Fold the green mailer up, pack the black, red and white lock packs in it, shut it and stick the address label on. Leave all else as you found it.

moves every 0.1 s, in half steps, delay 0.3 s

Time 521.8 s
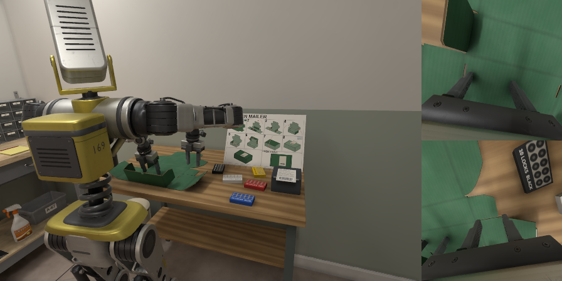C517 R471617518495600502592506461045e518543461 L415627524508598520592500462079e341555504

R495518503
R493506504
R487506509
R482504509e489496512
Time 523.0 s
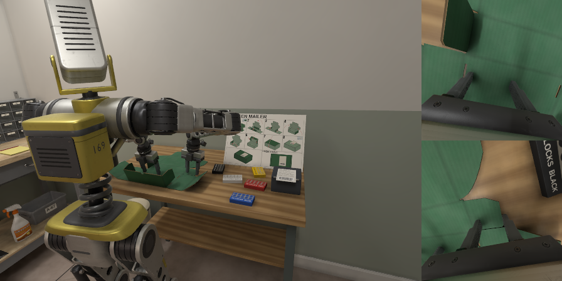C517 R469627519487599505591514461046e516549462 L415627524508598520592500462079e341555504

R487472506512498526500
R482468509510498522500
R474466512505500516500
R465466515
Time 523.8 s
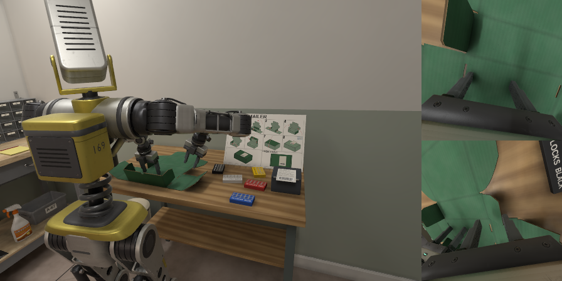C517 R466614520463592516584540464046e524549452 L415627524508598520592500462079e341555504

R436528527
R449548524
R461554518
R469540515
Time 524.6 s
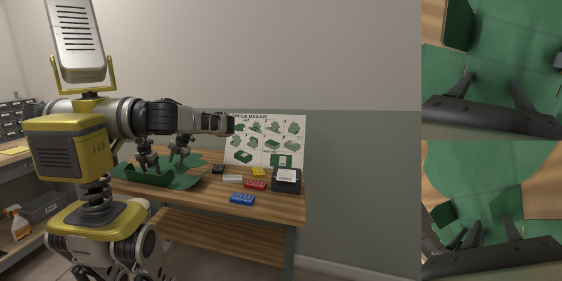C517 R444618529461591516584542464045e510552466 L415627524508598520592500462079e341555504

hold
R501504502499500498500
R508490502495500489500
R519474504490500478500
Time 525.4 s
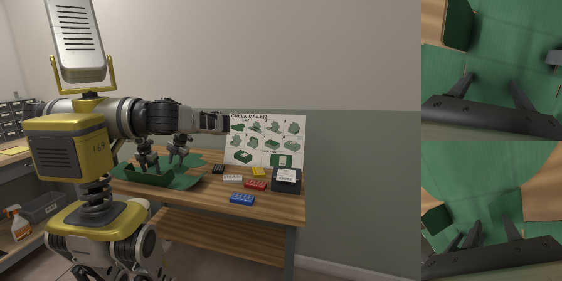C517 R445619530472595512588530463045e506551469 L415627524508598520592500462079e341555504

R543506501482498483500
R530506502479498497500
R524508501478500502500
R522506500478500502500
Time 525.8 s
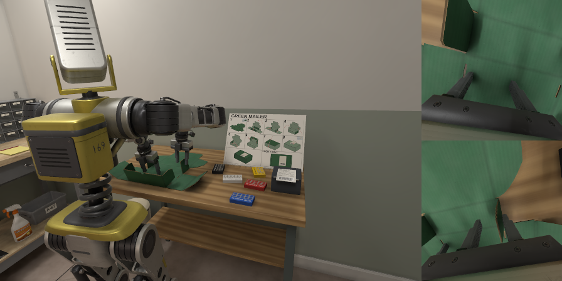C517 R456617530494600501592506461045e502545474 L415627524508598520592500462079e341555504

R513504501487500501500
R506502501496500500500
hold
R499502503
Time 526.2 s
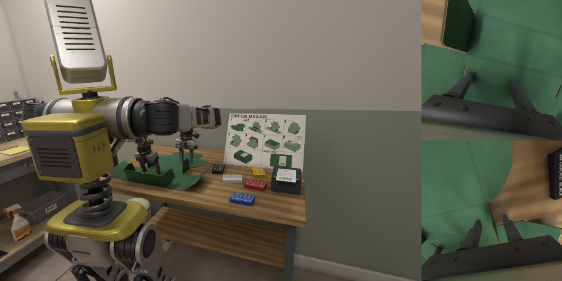C517 R461618530493599485592500461045e497546476 L415627524508598520592500462079e341555504

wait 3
R499502503500500500460 L498524497498500501466
R499504503500500500460
R499504503498500501461
R499502503
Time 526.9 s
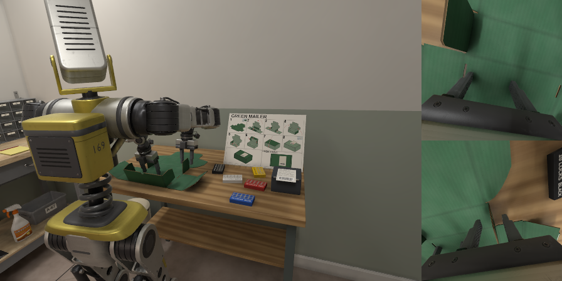C517 R461618530493599484592500461045e496546476 L415627524508598520592500462079e341555504

hold
R499502503502500499500 L497516495
R497496499513500494500 L494482490e491484504
R496492493524500489500 L489440483e484464508
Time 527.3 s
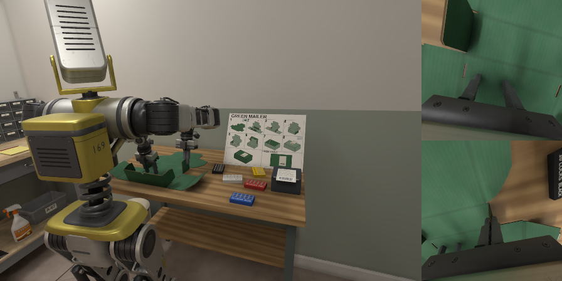C517 R461618530493599484592500461002e496546477 L415627524508598520592500462047e341555504

R495490489532500487500 L491408497496500500500
R496490486532500487500 L488412510491500504500
R496492486532500487500 L484434534481500507500
R494492487532500487500e523478488 L483452551473500513500
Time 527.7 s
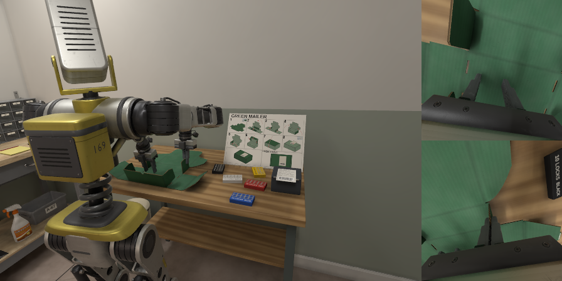C517 R461617529498600493592499461002e500544475 L414621522508598520592500462045e340551505

R493494485532500487500 L482462564468500513500
R495496484532500487500 L480466570468502513500
R495498484530498488500 L483472566470502512500
R496500486527498487500 L485474562472500511500
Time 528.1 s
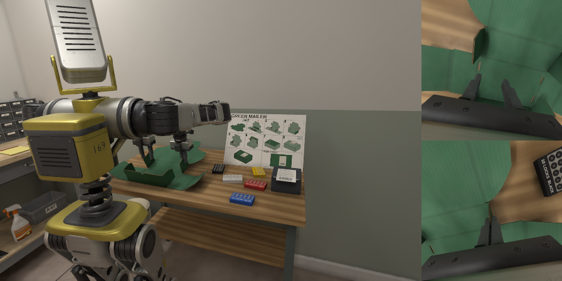C517 R459614526508598517592499461002e507540471 L411606529502600506592500462045e340543507

R496500486526500488500 L486492542479500509500
R495502484527500487500 L490524514
R494502487524500489500 L492548495
L492554491
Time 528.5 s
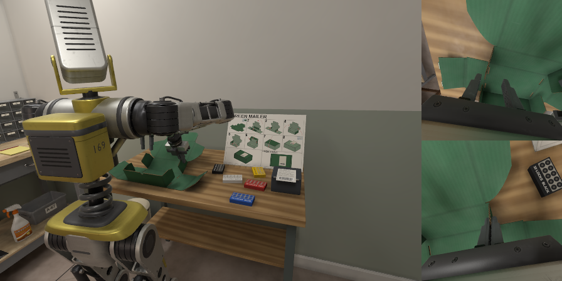C517 R458612524515592537592500461002e509539470 L407600541494599485592500461045e353540509

L494554490
L495552489
L497540492e499512498
hold
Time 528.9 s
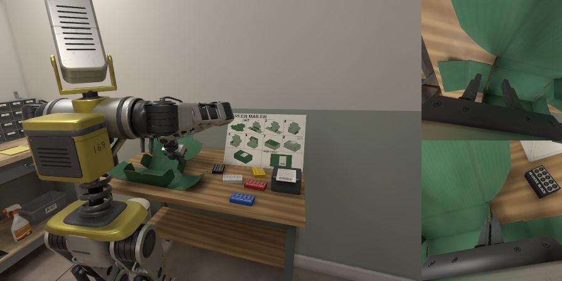C517 R457612521522582553592500461002e509541470 L405607543492597479592499461045e356544508

hold
hold
hold
L500502500
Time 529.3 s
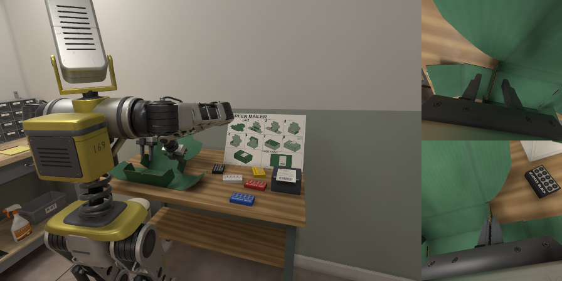C517 R457612521522582552592500461002e509541470 L404615542491597479592500461045e355547508

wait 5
L500500500
hold
hold
L499500498503500501460
L500500496504498500460
L500500496503498498467
R502506499 L499500498
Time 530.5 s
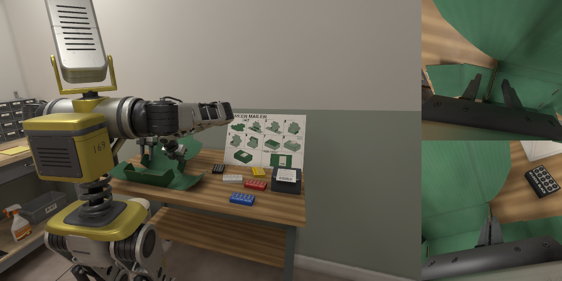C517 R457612521522582553592500461002e509541470 L404615542492597479592500461045e355547508

hold
hold
R502506499499502498534
hold
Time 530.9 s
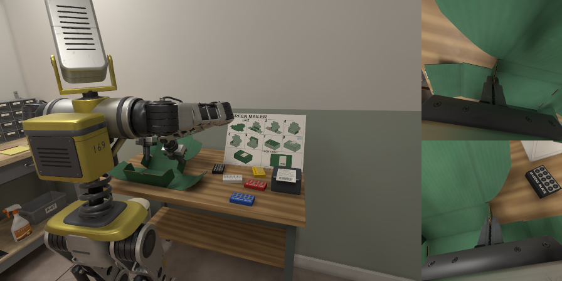C517 R457612521522582553592501462002e509541470 L404615541492598481592500462002e353547508

hold
hold
R496502486 L499500498509502496500
R485508458497500502500e500502500 L496502493523502492500
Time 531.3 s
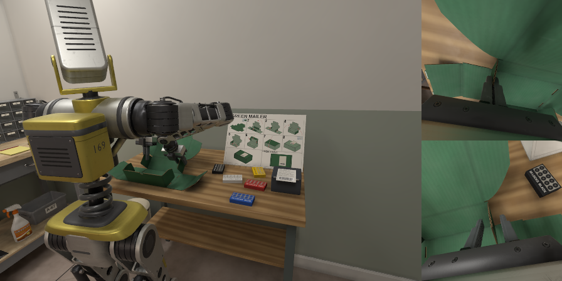C517 R457612521522582552592500461036e508541470 L404615541492598481592500462002e353547508

R474514438494500502500 L492502488532500487500
R472514435494498502500 L493502485534500486500
R474524438 L493506485532500487500
R478536443497500502500 L496506486532500487500
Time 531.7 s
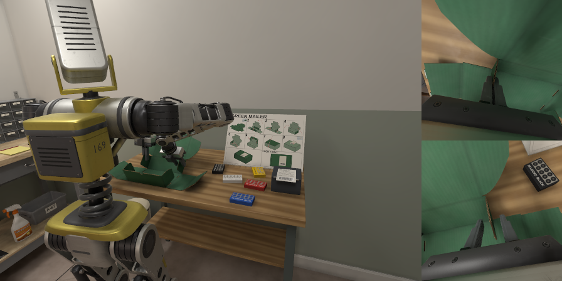C517 R455613515521583551592500461036e508542470 L404614540496600492592500461002e348546507

R487538468e483524504 L496508486532500487500
R502532506 L494508487532500487500
R513524532 L494510487532500487500
R517518537 L494510487532500487500
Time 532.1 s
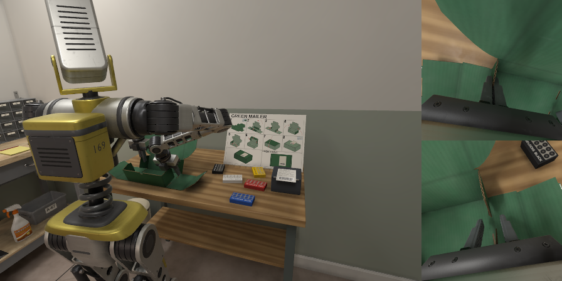C517 R449619502520585549592500462036e506548470 L402615537507598516592500462002e334546504

R513516527 L494512487530502488500
R506510513 L495512489530502488500
L496510491522500490500e480516484
L498506497511500495500e494504494
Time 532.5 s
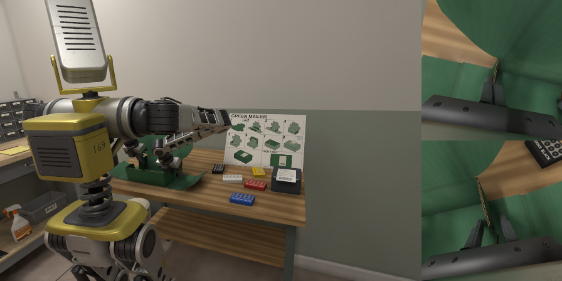C517 R452624508520585548592500461036e506549470 L401617534517590540592500462002e324549500

hold
hold
hold
hold
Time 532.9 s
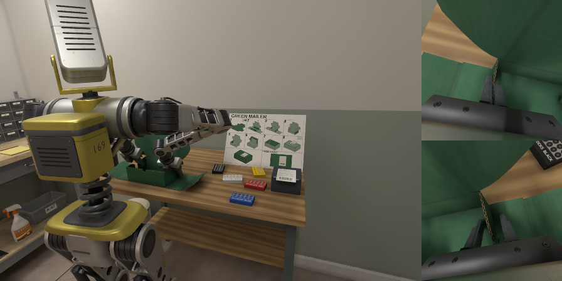C517 R452624509520585548592500461036e506549470 L401618532522582552592500461002e320552496

hold
hold
R502502499502500499464
hold
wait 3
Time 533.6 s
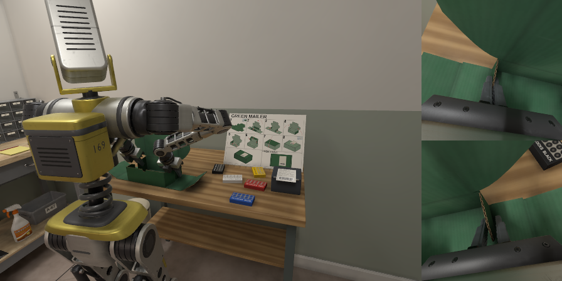C517 R452624509520585549592500462005e506549470 L401618532522582552592500461002e320552496

hold
L497504502500498500540
L497504502500498500540
L499502503500500500534
hold
L496480491
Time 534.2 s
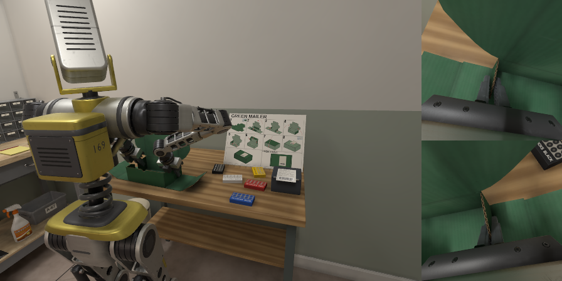C517 R452624509520585549592500462002e506549470 L401618532522582552592500461026e320552496

L485448469
L471434466495500503500
L458444482485500507500
L444460502478502510500
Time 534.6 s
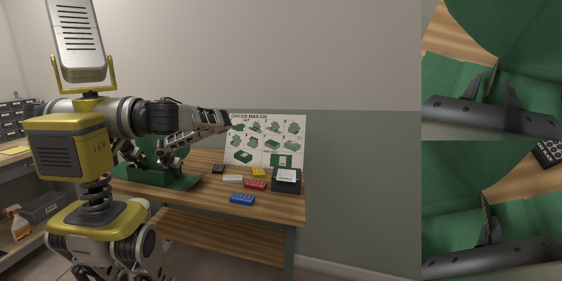C517 R452624509520585549592500462002e506549470 L400615530522582552592500461045e319552496

L437472517473502513500
L432484527471502514500
L427492535470502512500
L423502540472502511500e484478489
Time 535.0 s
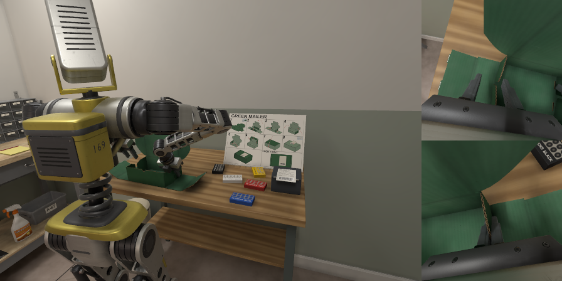C517 R452624509520585549592500462002e506549470 L389604528518589542592500460045e311543493

L424510544474500512500e492486495
L423516547476500511500e501494502
L421520548478500510500e506498506
L425530546479500511500
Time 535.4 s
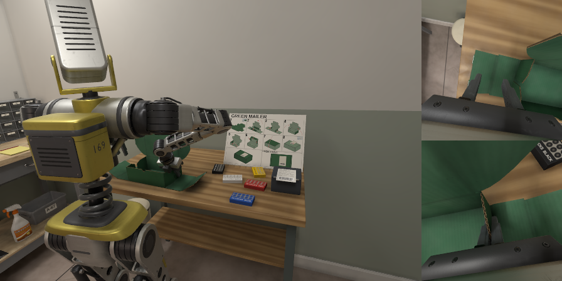C517 R452624509520585549592500462002e506549470 L375602534511597524591500459045e306537490

L433544540480500510500
L452564529485500507500
L478582514
L501574502
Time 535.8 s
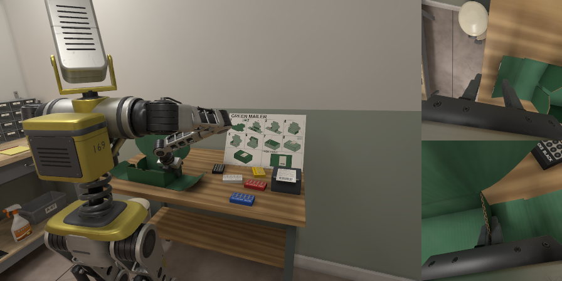C517 R452624509520585549592500462002e506549470 L358607545503600506591500459045e307537491

L515544493
L524508489501500497500
L530478488496500491500
L540466484493500481500
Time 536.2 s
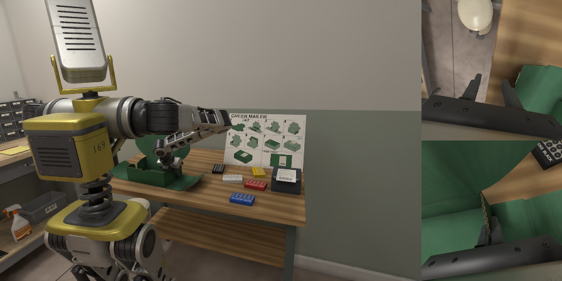C517 R452624509520585549592500462002e506549470 L353623548500600499591499459045e312544494

L558468475487500473500e493490497
L566470470484500468500
L563470472485502469500
L553464478488500470500
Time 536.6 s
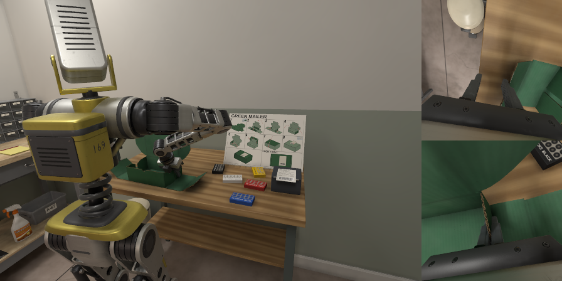C517 R452624509520585549592500461002e506549470 L360619545510599496591489460044e312544494

L554460477489500472500
L558462475490500478500
L562466474492500484500
L549476480494500490500
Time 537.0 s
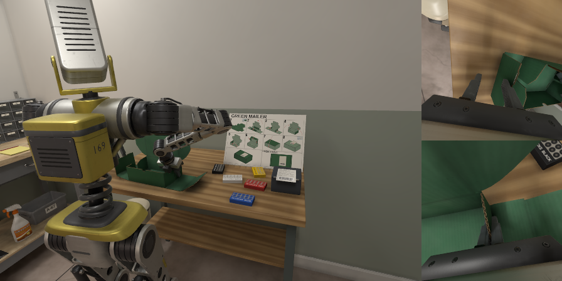C517 R452624509520585549592500461002e506549470 L371612540530594486586467461045e311543493

L525488491497500495500
hold
hold
hold
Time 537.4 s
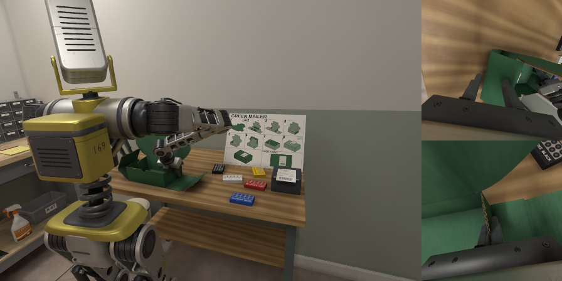C517 R452624509520585549592500461002e506549470 L384605534542589480581454464045e311544494

hold
hold
L500502500
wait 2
L511510498493500485515
L523518495489502472500
L532524491491502475500
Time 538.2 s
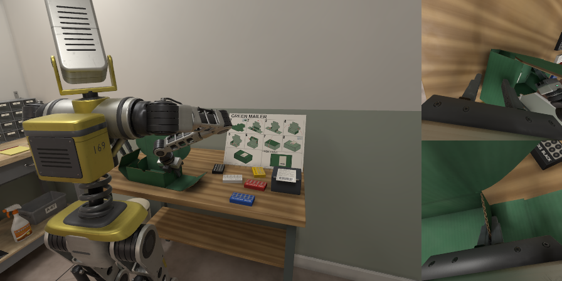C517 R452624509520585549592500461002e506549470 L384604534543588480581453464045e311544494

L539524487494500487500
L540512484500498500500e513500509
L537498483505498511500
L540490481509500518500
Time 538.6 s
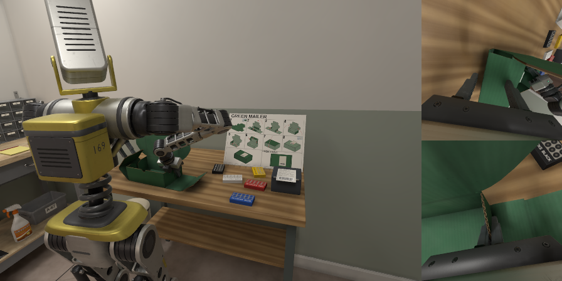C517 R452624509520585548592500461002e507549470 L388608533555580475572440466060e312548493

L545492481509500521500
L540494484509500521500
L532502487511500521500
L521518491516500525500
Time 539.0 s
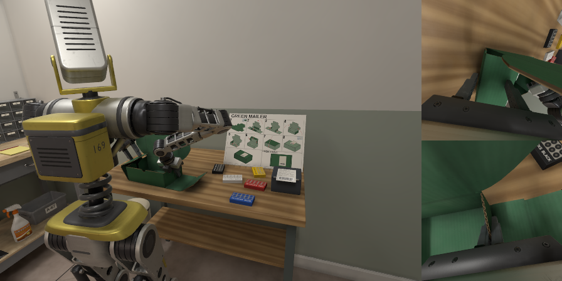C517 R452624509520585549592500461002e506549470 L397608529550583477576445465060e316547496

L508532495520500528500
L503536498526498526500
L502536499528498522500
L500536500529498519500
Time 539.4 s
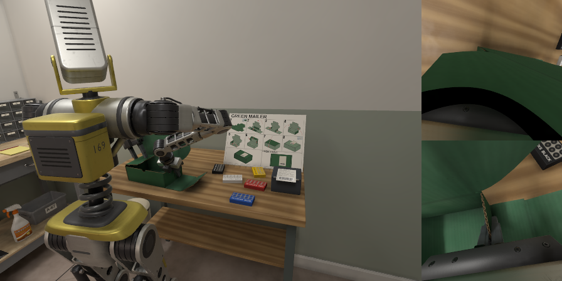C517 R452624509520585549592500461002e506549470 L404609526535593485584462461060e322544500

L500532500530496517500e520498509
L500518500520498509500
L501506502507500503500
R498504501
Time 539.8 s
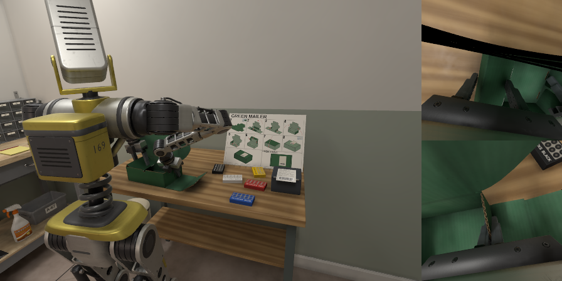C517 R452624509520585549592500461002e506549470 L404616526518598506589486457060e327544503

L498502501
L497502502503500501490
L484512508514498503490
L471522514525496503469
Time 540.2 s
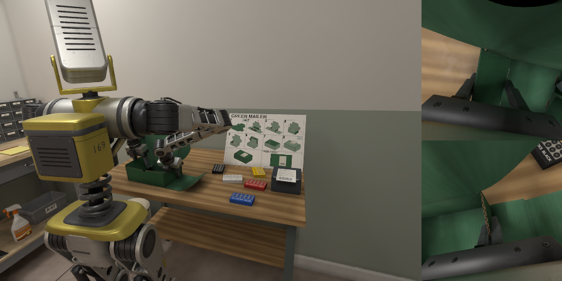C517 R452624509520585549592500461002e506549470 L404619525514598514590493457060e329543503

L474526512528498496500
L483526506527498490500
L487518506517498494500
hold
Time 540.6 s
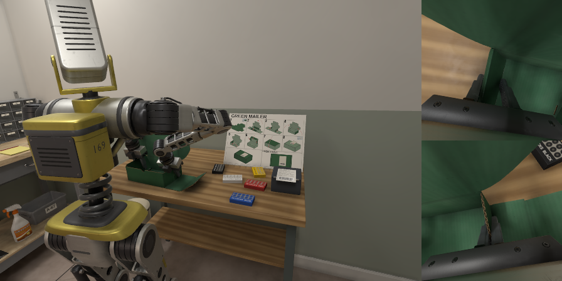C517 R452624509520585549592500462002e506549470 L401621527513596525591499458030e327544502

hold
hold
hold
L497504502499500503480
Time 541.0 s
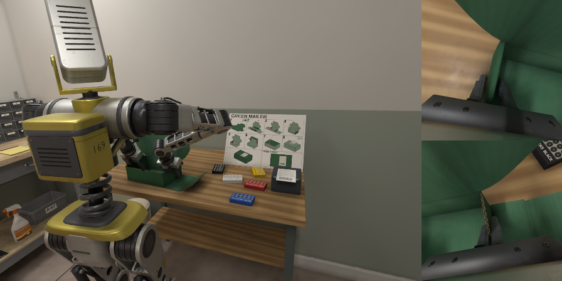C517 R452624509520585549592500462002e506549470 L400623528518591537591499458029e323547500

hold
L497500502
L500500500500500500496
hold
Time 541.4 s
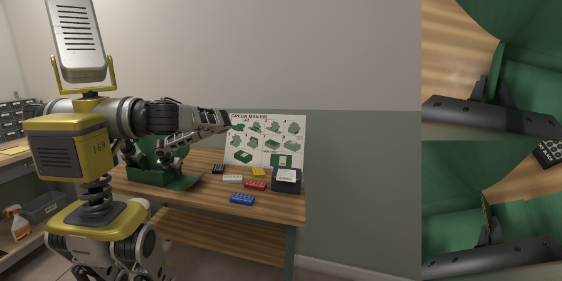C517 R452624509520585549592500462002e506549470 L399624528517591537591500458016e323547500

hold
L503502501
L503504501
L503512501
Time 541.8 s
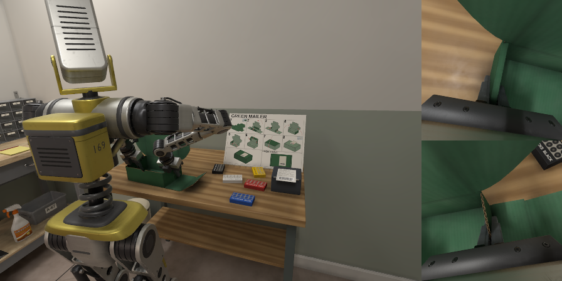C517 R452624509520585549592500462002e506549470 L399624528517591537591500458009e323547500

L502522499
L502532499
L502542499
L502544499e513518501
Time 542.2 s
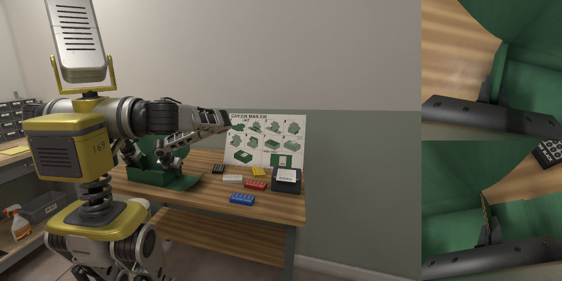C517 R452624509520585549592500462002e506549470 L399624528517591537591500458009e323547500

L501544497e511514502
hold
hold
hold
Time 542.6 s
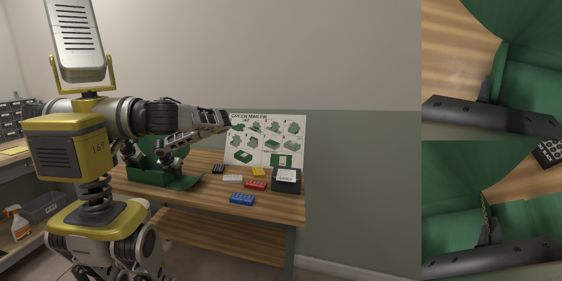C517 R452624509520585549592500462002e506549470 L399625528518591538591500458009e323548500

hold
hold
hold
R501504502499500498540
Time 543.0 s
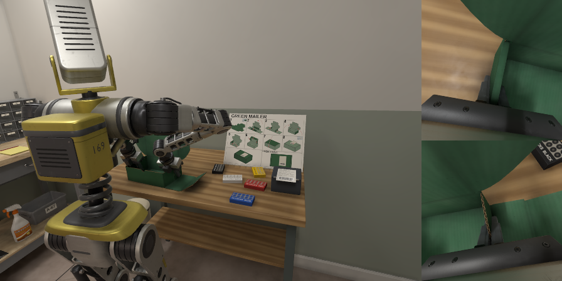C517 R452624509520585549592500462002e506549470 L399625528517591537591500458010e324547500

R501504502499500498540
R501504502500500500537
hold
R496484491
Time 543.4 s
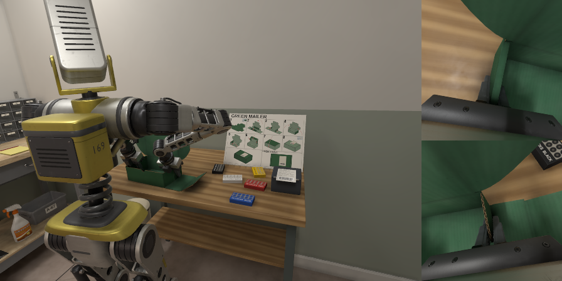C517 R452624508520585549592500462024e506549470 L399625528517591537591500458009e324547500

R487450473e503474505
R487424461e504460507
R492418458
R510430460492502503500
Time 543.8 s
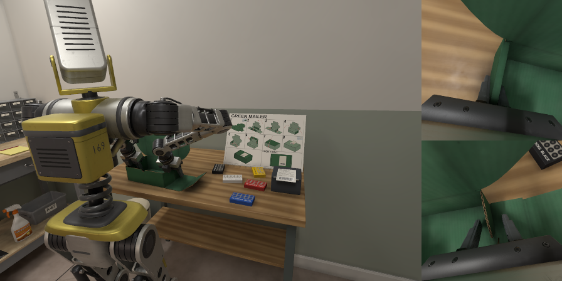C517 R451621506520585549592500462045e506549470 L399625528517591537591500458009e324547500

R535450470481506507500
R559470477472506511500
R574484481468506513500
R582496480468506513500
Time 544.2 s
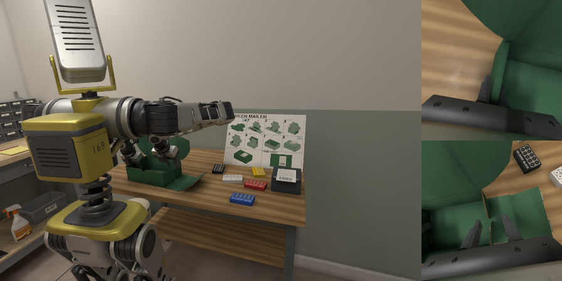C517 R451605497519587546592501461045e510541469 L399625528517591537591500458009e324547500

R589508479473502513500e563478410
R592518477474500512500
R592522477474500512500
R588530477474500512500
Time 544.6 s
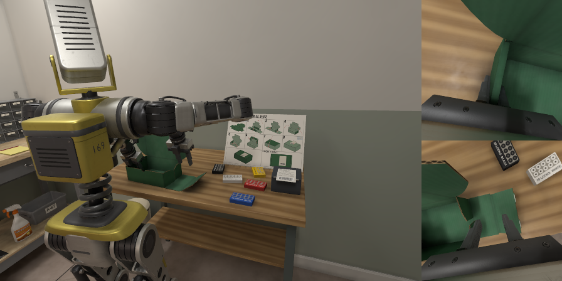C517 R468602491512596524590500457045e525535454 L399625528517591537591500458009e324547500

R583538478476500511500
R563556483481500507500
R532580494
R505576504
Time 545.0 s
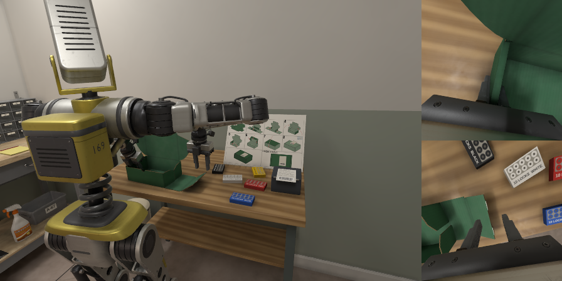C517 R488607485502600506590500457045e535533435 L399625528517591537591500458009e324547500

R488544510
R476508515502500503500
R473480517505500511500e499488506
R464472521510500520500e503488493
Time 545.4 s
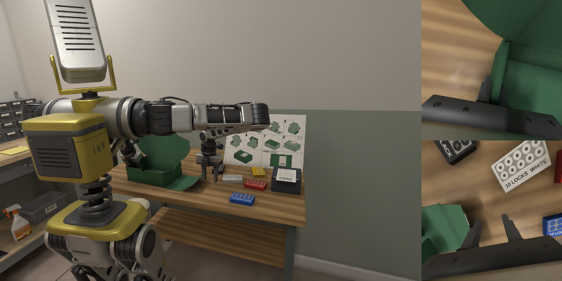C517 R493622484500600500590500457045e535538432 L399625528517591537591500458009e324547500

R453480527513500527500
R450480530513500532500
R452472529514502529500
R452464529513502527500
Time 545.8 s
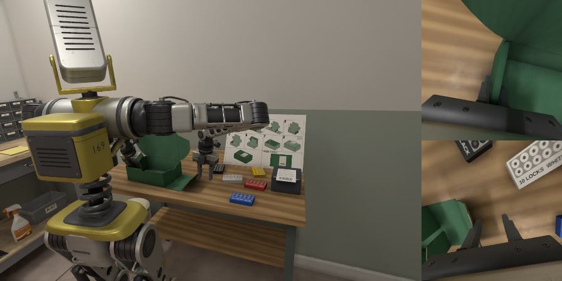C517 R486618487490599505590512458045e535537434 L399625528517591537591500458009e324547500

R447462532513500527500
R444464531511500524500
R441468533507500519500
R453478527505500511500
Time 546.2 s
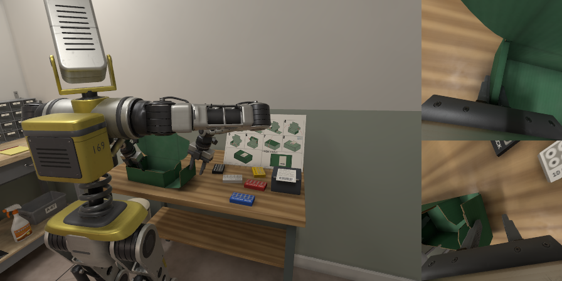C517 R475611492468594515585535460045e536537431 L399625528517591537591500458009e324547500

R478490514
hold
hold
R500504504
